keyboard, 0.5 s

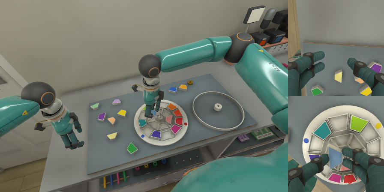R -7 486 353, -1 100 -1, 41 1 91, 22, tips 0 -20 145, 12 19 146, -12 18 147. L -298 473 245, 0 100 0, -26 0 97, 42, tips 0 30 146, 12 -29 147, -12 -28 146. Base. Camera 591, -7 73 68, 100 9 0

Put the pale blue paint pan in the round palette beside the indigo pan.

R> d4 f28 s14 e17 x14
